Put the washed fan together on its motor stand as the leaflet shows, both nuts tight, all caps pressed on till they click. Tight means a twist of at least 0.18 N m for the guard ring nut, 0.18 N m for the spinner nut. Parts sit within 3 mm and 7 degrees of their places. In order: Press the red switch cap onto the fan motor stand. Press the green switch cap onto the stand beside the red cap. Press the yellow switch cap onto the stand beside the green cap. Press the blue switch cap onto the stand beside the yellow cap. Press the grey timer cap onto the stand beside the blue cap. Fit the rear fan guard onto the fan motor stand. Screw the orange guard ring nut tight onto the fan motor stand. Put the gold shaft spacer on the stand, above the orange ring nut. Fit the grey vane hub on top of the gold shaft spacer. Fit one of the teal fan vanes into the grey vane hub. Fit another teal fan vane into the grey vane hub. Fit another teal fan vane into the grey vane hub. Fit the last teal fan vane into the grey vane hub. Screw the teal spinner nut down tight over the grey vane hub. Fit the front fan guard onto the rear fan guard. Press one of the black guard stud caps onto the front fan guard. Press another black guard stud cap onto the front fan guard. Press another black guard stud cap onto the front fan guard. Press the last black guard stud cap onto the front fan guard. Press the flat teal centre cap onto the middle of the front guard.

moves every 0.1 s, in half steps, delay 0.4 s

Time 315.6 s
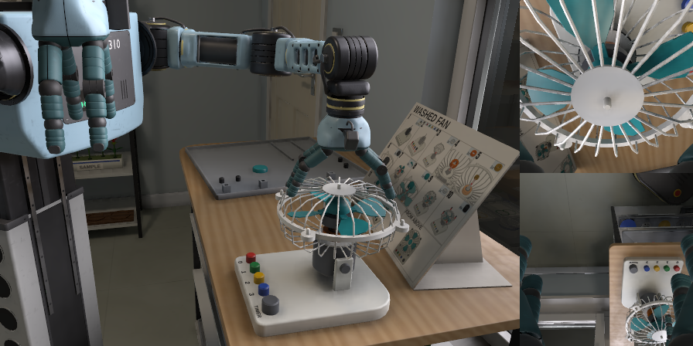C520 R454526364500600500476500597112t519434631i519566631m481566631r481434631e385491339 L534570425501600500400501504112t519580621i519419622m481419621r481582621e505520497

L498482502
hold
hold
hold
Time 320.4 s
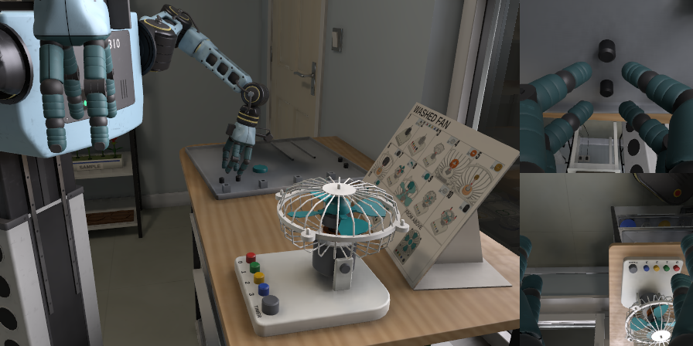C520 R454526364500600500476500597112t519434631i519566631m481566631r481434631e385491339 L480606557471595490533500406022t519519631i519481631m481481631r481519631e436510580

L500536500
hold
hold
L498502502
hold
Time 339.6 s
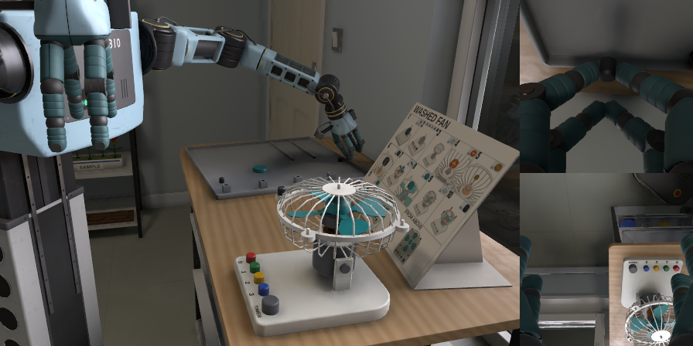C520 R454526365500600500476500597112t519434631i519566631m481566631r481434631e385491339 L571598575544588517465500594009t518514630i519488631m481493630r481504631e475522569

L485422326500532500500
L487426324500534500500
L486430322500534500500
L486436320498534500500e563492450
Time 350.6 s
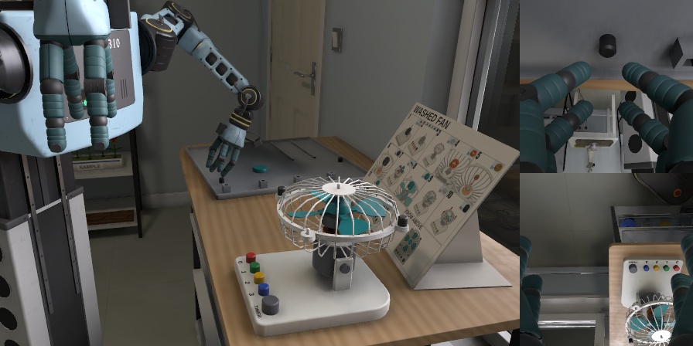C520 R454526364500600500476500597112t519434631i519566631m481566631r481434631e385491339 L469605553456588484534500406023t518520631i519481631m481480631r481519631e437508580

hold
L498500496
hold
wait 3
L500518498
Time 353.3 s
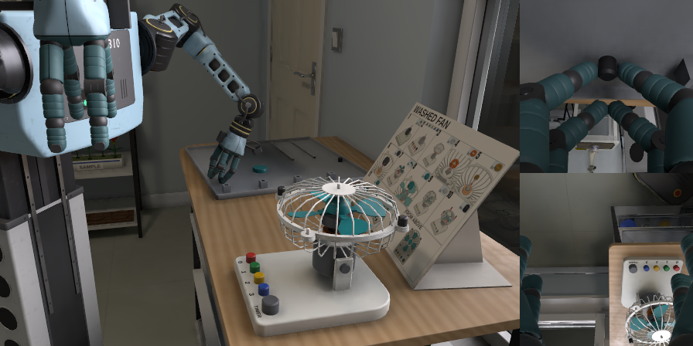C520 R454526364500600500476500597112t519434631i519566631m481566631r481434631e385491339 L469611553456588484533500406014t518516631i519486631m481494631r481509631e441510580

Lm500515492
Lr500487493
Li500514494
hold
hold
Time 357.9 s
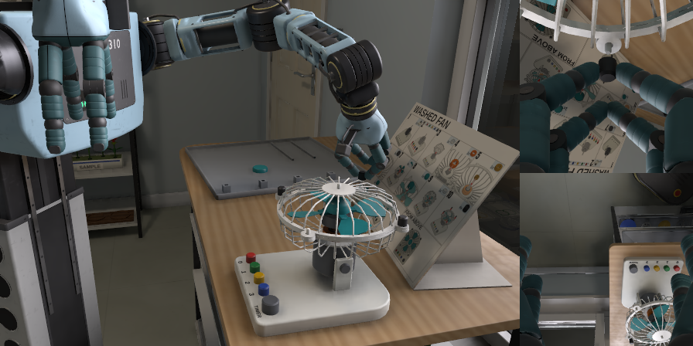C520 R454526364500600500476500597112t519434631i519566631m481566631r481434631e384491339 L550567451525588540416500554009t518514630i519488631m481496631r481507630e504505498

hold
L498504502
L496510500
L496514500
L496514500
L498514502
L498514502
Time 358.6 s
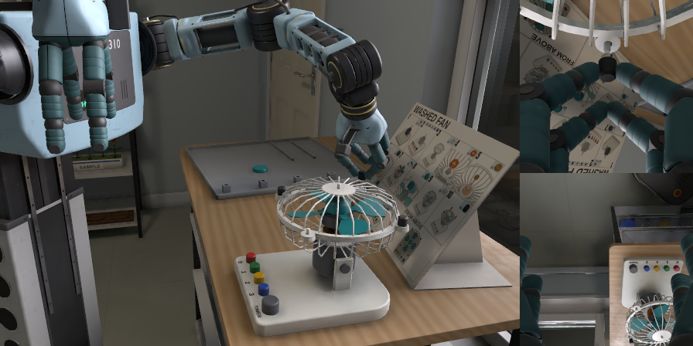C520 R454526364500600500476500597112t519434631i519566631m481566631r481434631e384491339 L550567452525588540416500554009t518514630i519488631m481496631r481507630e504505499

hold
hold
hold
hold
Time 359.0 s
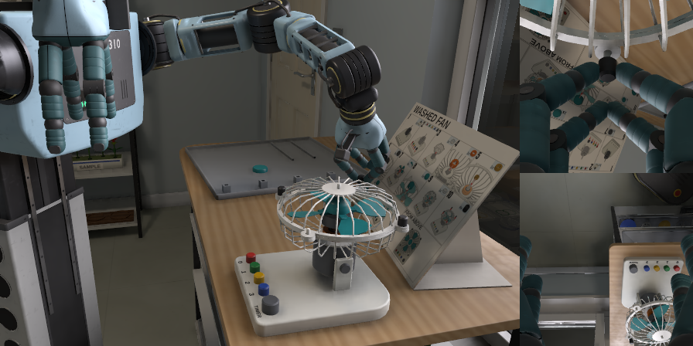C520 R454526364500600500476500597112t519434631i519566631m481566631r481434631e384491339 L550570451525588540416500554009t518514630i519488631m481496631r481507630e504506498

L498502502t500488495i500519491m500518490r500483491
L498504502t500480490i500531482m500530479r500471481
L498508504t500473484i500539471m500538468r500463470
L500512504t500473484r500462469
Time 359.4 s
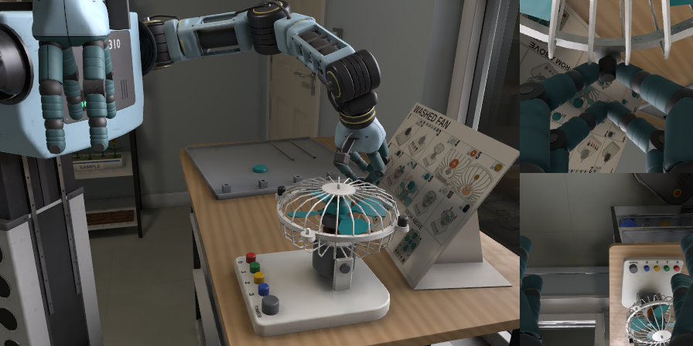C520 R454526364500600500476500597112t519434631i519566631m481566631r481434631e384491339 L550571451525588540416500554009t518514630i519488631m481496631r481507630e505507498

L500514504i500539471m500537468
L500516504t500474485
L500516504i500539470
L500512504502500500500
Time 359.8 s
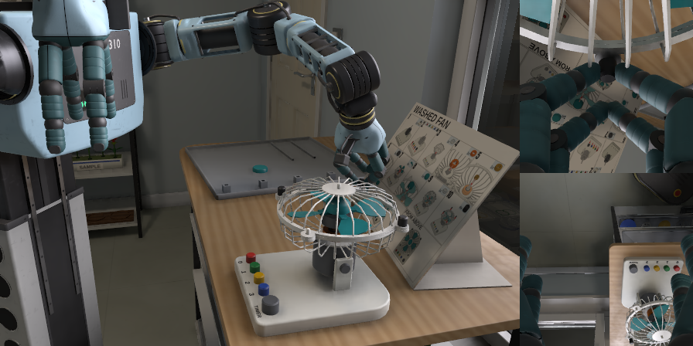C520 R454526364500600500476500597112t519434631i519566631m481566631r481434631e384491339 L550572451525588540416500554007t518513630i519489630m481497630r481506630e505507498

L500500504
L500486504
L499484506
hold
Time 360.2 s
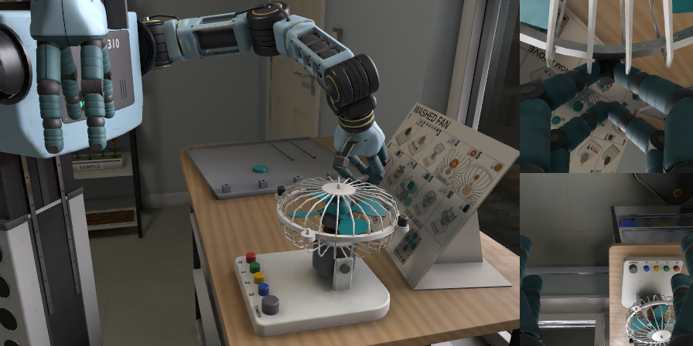C520 R454526364500600500476500597112t519434631i519566631m481566631r481434631e385491339 L550573451526588539416500554007t518512629i519489630m481497630r481506630e505508498

hold
hold
Lt500480490i500531480m500530478r500470479
Lt500493497i500512495m500511494r500489494
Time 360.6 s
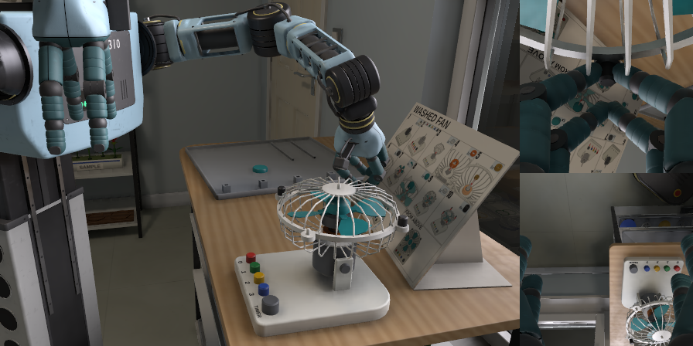C520 R454526364500600500476499597112t519434631i519566631m481566631r481434631e385491339 L550573451525588540416499554006t519512629i519489630m481497630r481506630e505508498

Lt500501500i500499500m500499500r500501500
L500492504t500503500i500497500m500497500r500503500
Lt500505500i500496499m500495500r500505500
Lt499508500i500494499m500487500r500510500
Lt499507501i500494500m500487500
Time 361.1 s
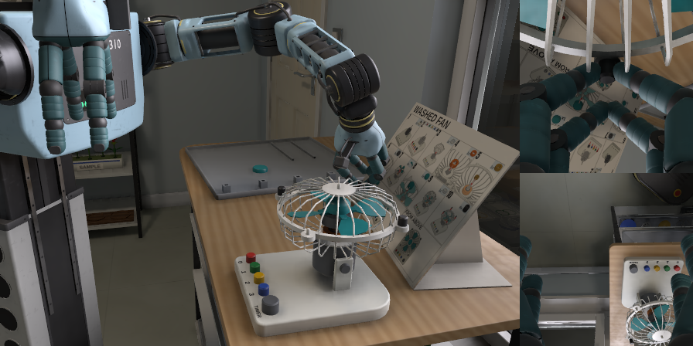C520 R454526364500600500476499597112t519434631i519566631m481566631r481434631e384491339 L550572451525588541416499554008t519512630i519488631m481496630r481507630e505507498

Lt500502501i500496500
L498498504t500499501i500499501r500504500
L497486512500492500500
L495474526500478500500
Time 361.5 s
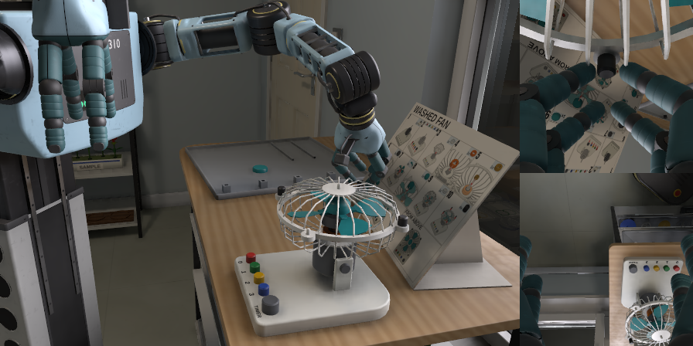C520 R454526364500600500476500597112t519434631i519566631m481566631r481434631e385491339 L550571452525588540416500554020t519519630i519483630m481488631r481514631e505507498

L493474554500450500500
L490480581500422500500
L487490605502398500500
L486498621502382500500
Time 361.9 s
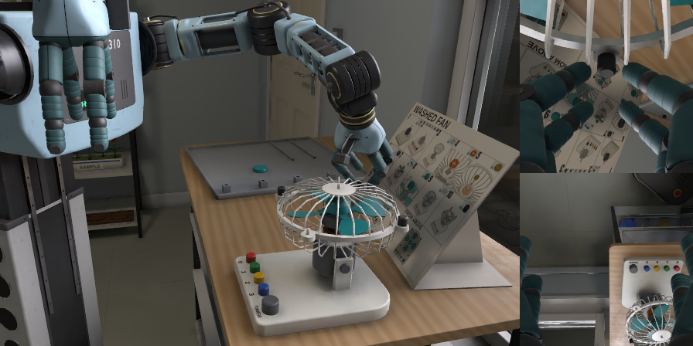C520 R454526364500600500476500597112t519434631i519566631m481566631r481434631e385491339 L550571452525588541415500553023t519520631i519481631m481481631r481519631e505507498

L485502627504372500500
L483504631504368500500
L483506629504366502500
L483506629504366502500e500514584
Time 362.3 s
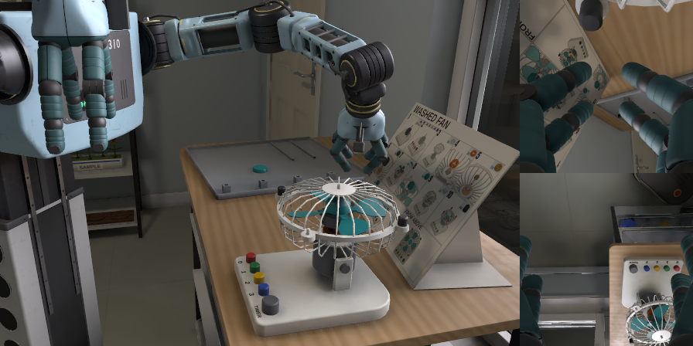C520 R454526364500600501476499597112t519434631i519566631m481566631r481434631e384491339 L548568463508588547401500517022t519519631i519481631m481481631r481519631e505506502

L485506627504366504500
L487506625504368504500
L488504623502368504500
L490506624502368504500
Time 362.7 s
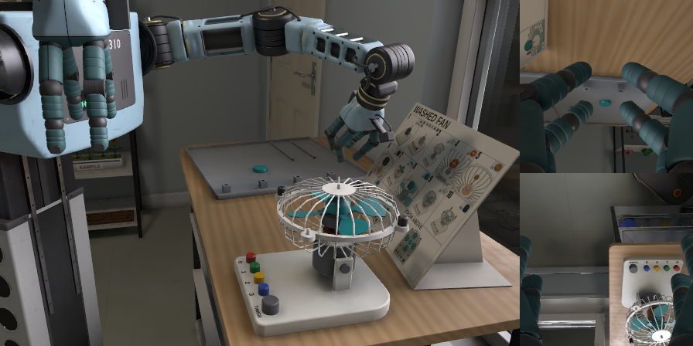C520 R454526364500600501476499597112t519434631i519566631m481566631r481434631e384491339 L546569482476587542413500450022t519519631i519481631m481481631r481519631e506509513

L494508624502368504500
L498510622502368504500
L502514621500368504500
L506518621500368504500
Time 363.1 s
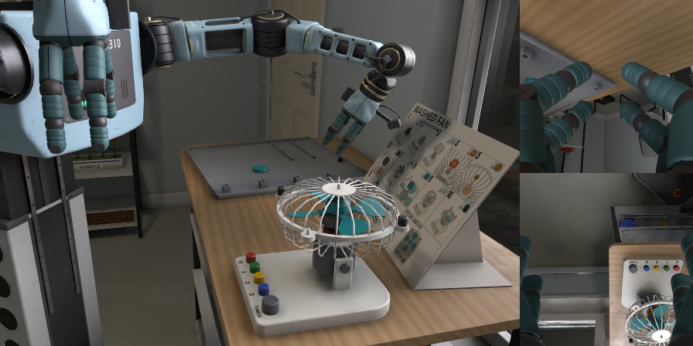C520 R454526364500600501476499597112t519434631i519566631m481566631r481434631e384491339 L544570500453587517465499406022t519519631i519481631m481481631r481519631e505511528

L514522622500368504500
L518528622500368504500
L526532621498368502500
L530538622498368500500
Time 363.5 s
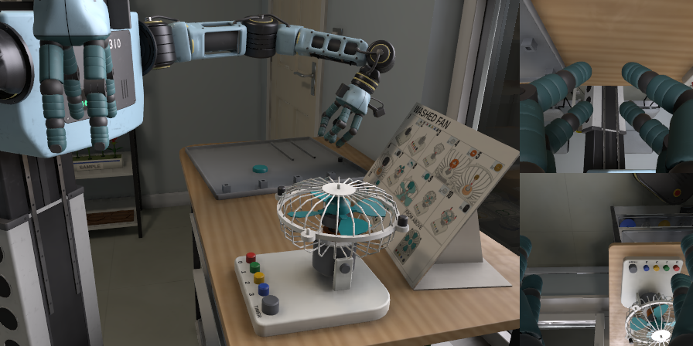C520 R454526364500600500476500597112t519434631i519566631m481566631r481434631e384491339 L544571518451585482534499406022t519519631i519481631m481481631r481519631e498514545

L534542624498368500500
L538546626498368500500
L539548629498368500500
L541548629498368498500
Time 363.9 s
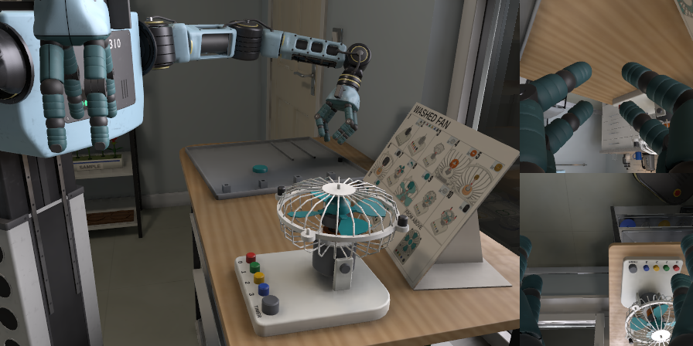C520 R454526364500600500476500597112t519434631i519566631m481566631r481434631e385491339 L548576535473584454586500449022t519519631i519481631m481481631r481519631e488517559

L541548629498368498500
L539548629500368498500
L539550631500366496500
L537550632500366496500
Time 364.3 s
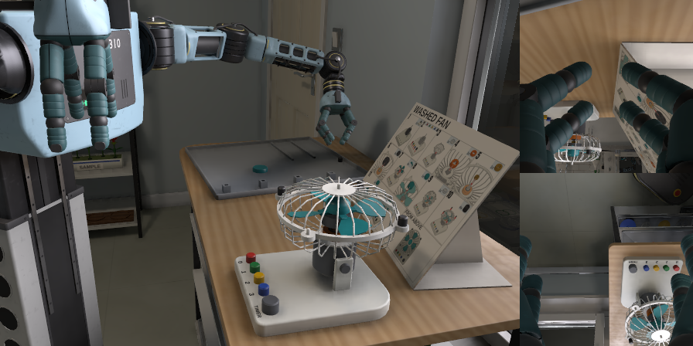C520 R454526365500600500476500597112t519434631i519566631m481566631r481434631e385491339 L554583554508584446599501516022t519519631i519481631m481481631r481519631e478520568

L537550632500366496500
L535550630500368496500
L534550622503376494500
L531548612503386494500e549514473
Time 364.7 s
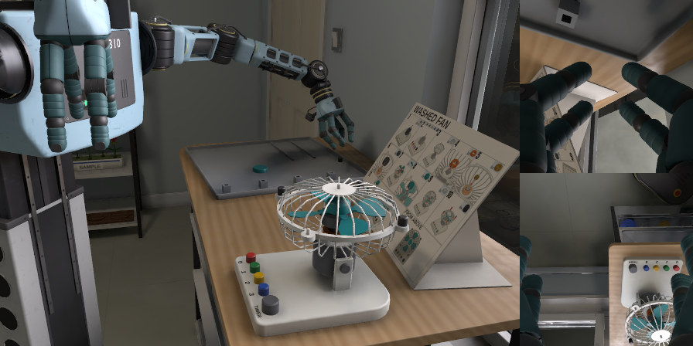C520 R454526365500600500476500597112t519434631i519566631m481566631r481434631e385491339 L562591574541583463565501576022t519519631i519481631m481481631r481519631e470521572

L524544585505410494500e556518467
L518538560504436496500e554516463
L511526535504462498500e539516472
hold
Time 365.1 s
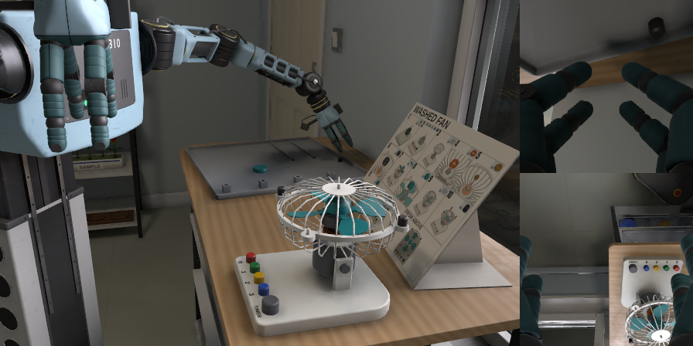C520 R454526365500600500476500597112t519434631i519566631m481566631r481434631e385491339 L567599595555583497503501600022t519519631i519481631m481481631r481519631e470522572

hold
hold
hold
hold
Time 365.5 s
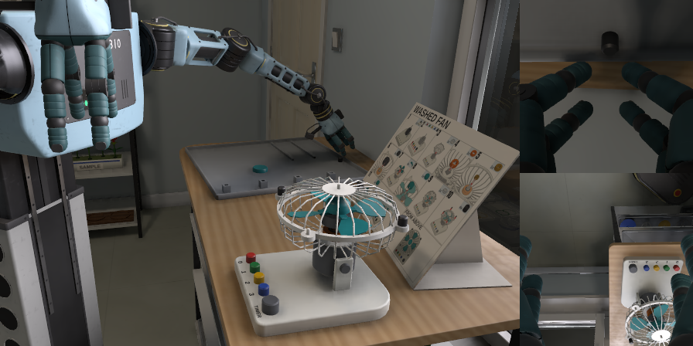C520 R454526365500600500476500597112t519434631i519566631m481566631r481434631e385491339 L570605606554582517469501595022t519519631i519481631m481481631r481519631e478524568

hold
L498498498
L498498496
hold
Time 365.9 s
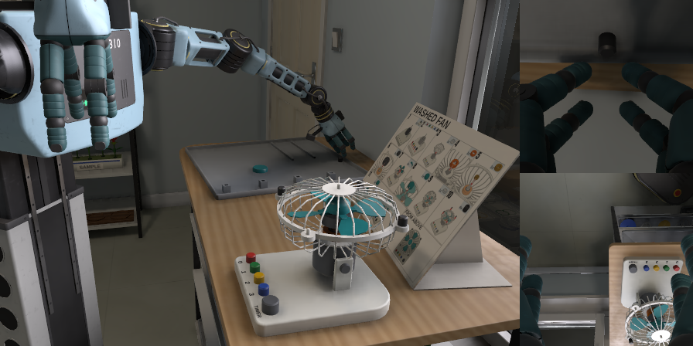C520 R454526365500600500476500597112t519434631i519566631m481566631r481434631e385491339 L570606606554582519467500594022t519519631i519481631m481481631r481519631e479525567

L496496496
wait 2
L498498498
hold
L498500498
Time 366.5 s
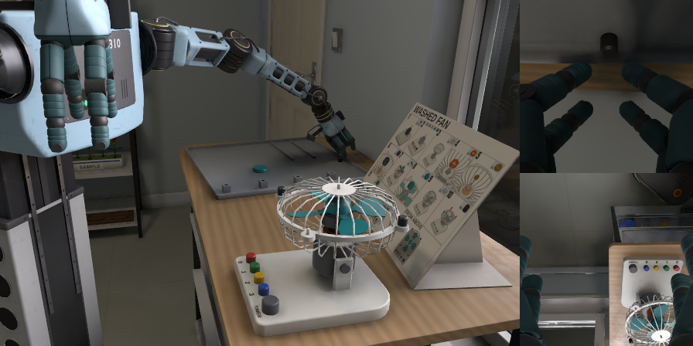C520 R454526365500600500476500597112t519434631i519566631m481566631r481434631e385491339 L570606606554582519467500594022t519519631i519481631m481481631r481519631e479525567

L494514501
L492532503
L492534503
hold
hold
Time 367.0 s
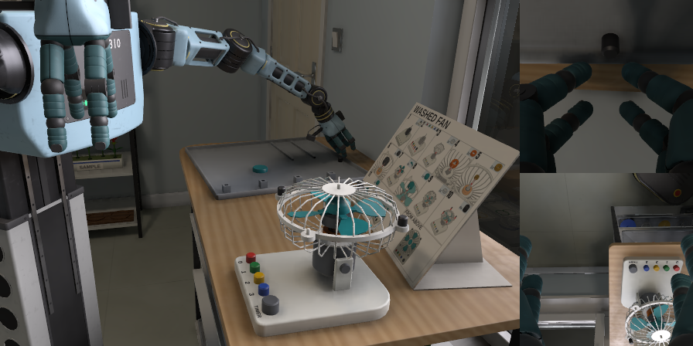C520 R454526365500600500476500597112t519434631i519566631m481566631r481434631e385491339 L570606605554582519467500594022t519519631i519481631m481481631r481519631e479525567

hold
hold
hold
Lt500496500i500505500m500504500r500496500
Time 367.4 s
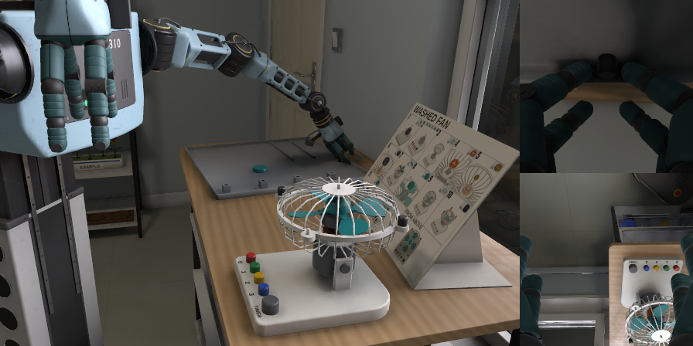C520 R454526365500600500476500597112t519434631i519566631m481566631r481434631e385491339 L570610606554582519467500594022t519519631i519481631m481481631r481519631e480527565

hold
Lt500496500i500505500
Lt500496500i500505500m500504500r500496500
Lt500496500i500505500m500504500r500496500
Lt500500501i500501499m500504500r500496500
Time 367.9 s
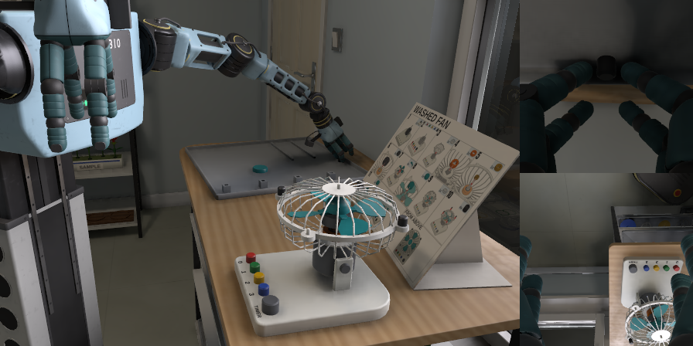C520 R454526365500600500476500597112t519434631i519566631m481566631r481434631e385491339 L570611606554582519467500594019t519518631i519483631m481482631r481518631e480528565

Lt500501500i500500499m500504500r500496500
L498496500m500504500r500496500
Lm500504500r500496500
Lm500504500r500496500
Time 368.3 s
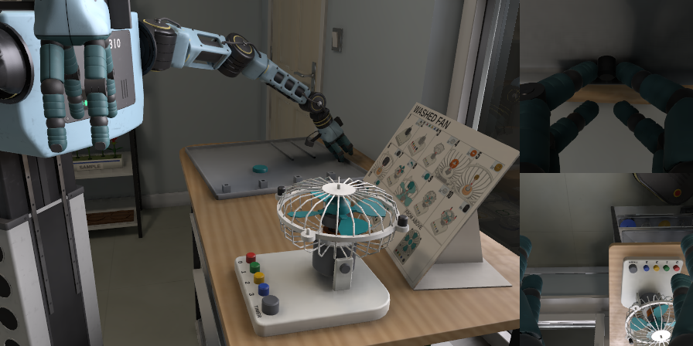C520 R454526365500600500476500597112t519434631i519566631m481566631r481434631e385491339 L570611606554582519467500594012t519514631i519486632m481486631r481514631e480528565

Lm500504500r500496500
Lm500504500r500496500
Lt500498499i500502499m500501499r500499499
Lt500494498i500508497m500506497r500494497
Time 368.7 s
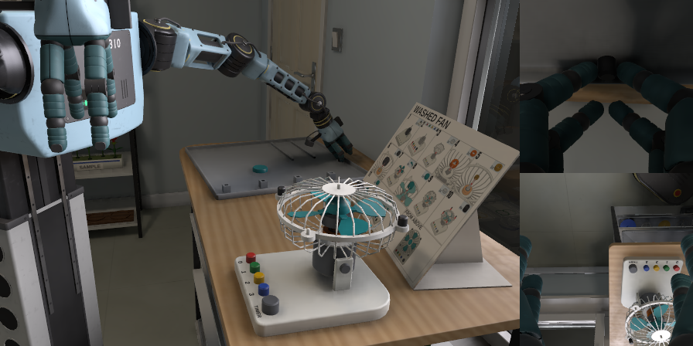C520 R454526365500600500476500597112t519434631i519566631m481566631r481434631e385491339 L570610606554582519467500594014t519516631i519486631m481491631r481509631e480528565

Lt500490497i500513495m500512494r500488494
Lt500490496i500515494m500513493r500487493
hold
Lt500492497m500512494r500488494
hold
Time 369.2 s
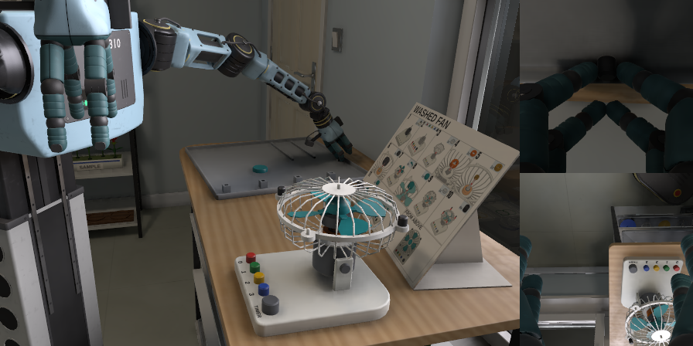C520 R454526365500600500476500597112t519434631i519566631m481566631r481434631e385491339 L570610606554582519467500594012t519514631i519486631m481493630r481507630e480528565

hold
hold
hold
hold
